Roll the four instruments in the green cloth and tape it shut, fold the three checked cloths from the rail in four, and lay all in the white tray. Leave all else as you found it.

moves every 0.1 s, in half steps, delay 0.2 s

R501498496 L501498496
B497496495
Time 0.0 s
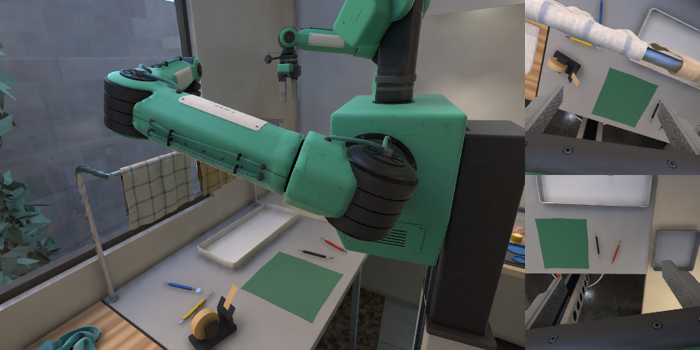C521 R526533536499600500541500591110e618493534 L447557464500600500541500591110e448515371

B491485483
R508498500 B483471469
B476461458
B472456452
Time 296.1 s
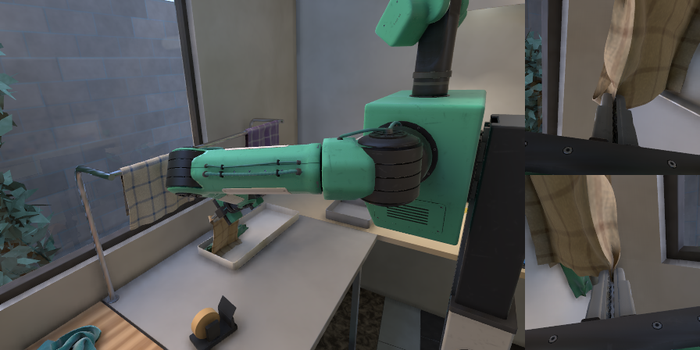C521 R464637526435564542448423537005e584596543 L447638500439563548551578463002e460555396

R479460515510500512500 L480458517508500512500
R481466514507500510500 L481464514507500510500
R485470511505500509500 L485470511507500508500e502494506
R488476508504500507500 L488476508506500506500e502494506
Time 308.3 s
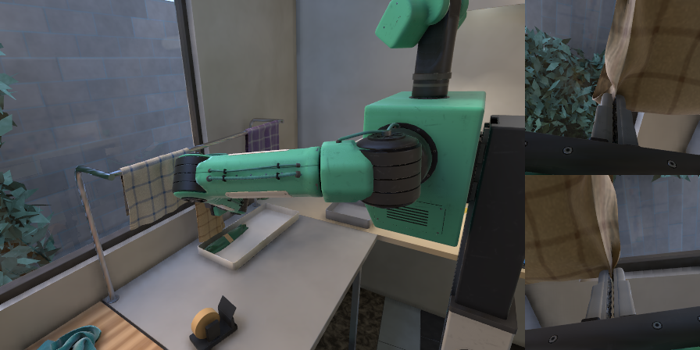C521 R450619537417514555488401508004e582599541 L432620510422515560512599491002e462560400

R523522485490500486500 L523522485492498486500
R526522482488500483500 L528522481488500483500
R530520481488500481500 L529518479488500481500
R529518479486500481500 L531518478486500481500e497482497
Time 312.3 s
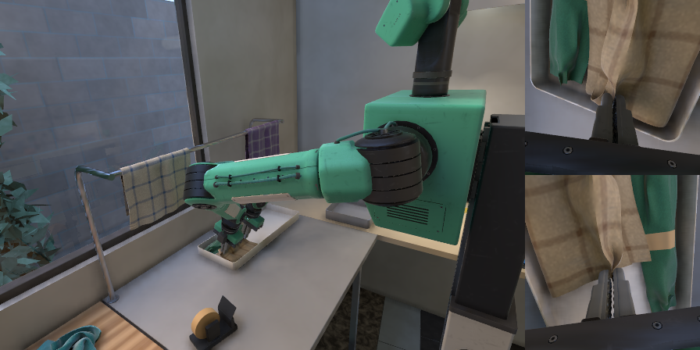C521 R471673521468593519424463554004e577603534 L454675495472593525576537447002e466567406

R498500501499500498500 L500500500499500498500
L502498499
L502498499500500500500
hold
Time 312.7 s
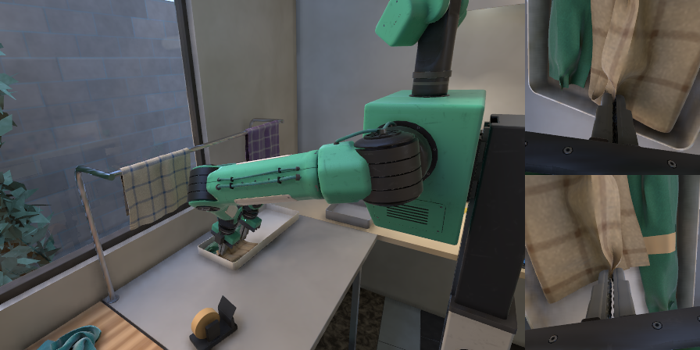C521 R469675523470594517424465555004e575603532 L452677497474594523577535446002e467570408

R502498499
R502500499 L501498498498500499500
R500502500 L499500498496500495500
R499504502497500497500 L498504501493500490500
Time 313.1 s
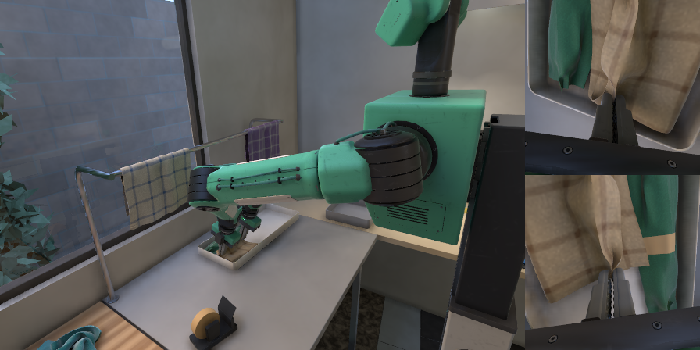C521 R469675523470594517424466555004e575603532 L452677497474594523577534446002e467570408

R497506503496500495500 L498508501490500486500
R495508504496500495500 L498510501489500485500
R497510503496500495500 L498510499489500485500
R499508502496500495500 L498510499487500485500
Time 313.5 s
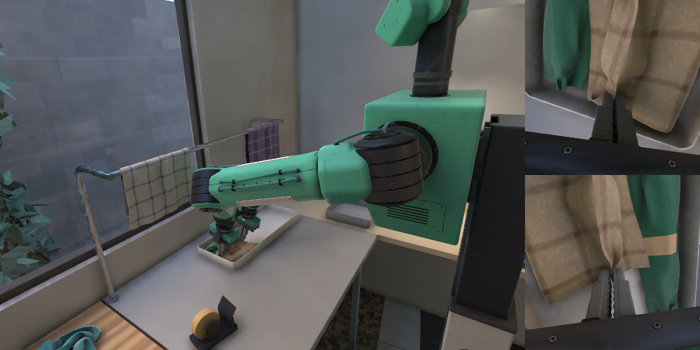C521 R468676523472595516423468555004e573603531 L451678497481596518579526444002e469572409

R501508502496500495500 L502510499487500485500
R502506501496500495500 L502508499489500485500
R502506499499500496500 L501506498492500486500
R502506499499500496500 L501504498493500490500
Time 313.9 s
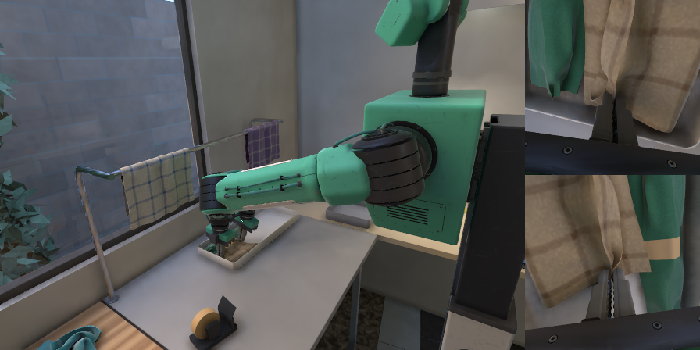C521 R467679524475596513422472556004e571602528 L450680497491599510581513443002e472577413

L504504499494500494500
R502504499 L502500499497500497500
hold
hold
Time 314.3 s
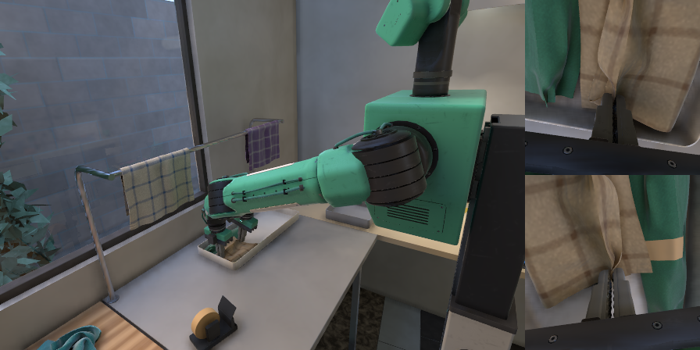C521 R467679524478597512421475556004e570602527 L451682497501600503582501442002e476581418

L501500498
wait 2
R504502499
hold
R504502499
hold
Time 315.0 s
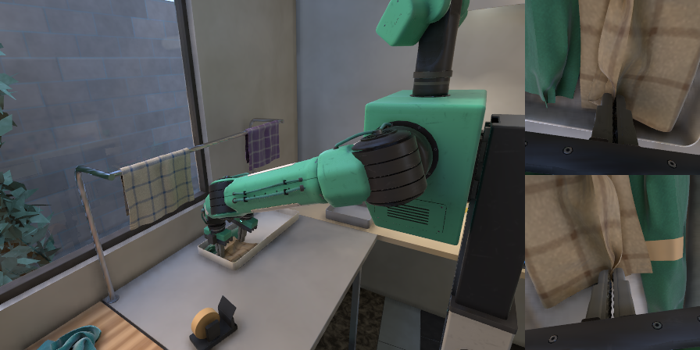C521 R467679524478597512421475556004e570602527 L451682497501600503582501442002e477582418

R501500498500500500510 L501500498500500500510
R500500500500500500505 L500500500500500500507
R496500501500500500505 L499500502500500500509
R496498501 L497496503
R497496503500500500507 L496496501500500500506
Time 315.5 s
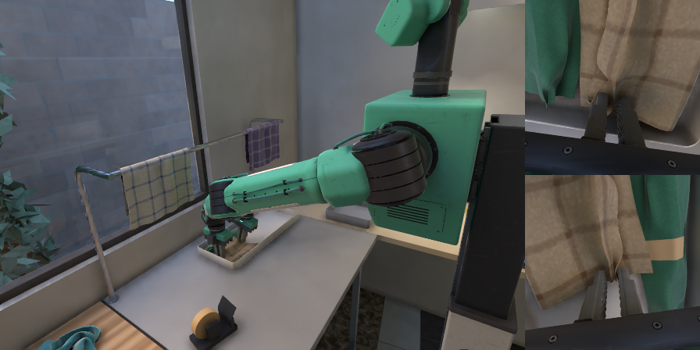C521 R467680524478597511421475556009e570602527 L450683497501600503582500442011e477582418

R497496503 L496496501
R495496504500500500506 L496496501500500500507
R495498504 L497498503
R495498504500500500507 L497500503500500500506
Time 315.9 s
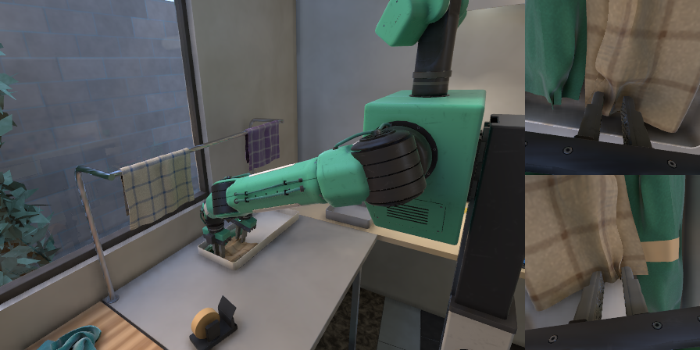C521 R466680525478597511421475556021e568602526 L449683498501600502582500442021e478583420

R497498503 L497500503
R497496503 L496498499
L499498498
hold
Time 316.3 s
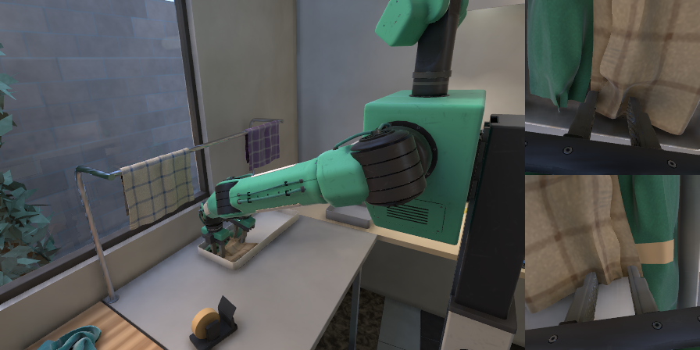C521 R464680526478597511421476556034e567601525 L448683499502600502582500442034e480584422

hold
hold
R504494499502500501500 L502492499503500503500
R503486497504500505500 L504484499507500508500
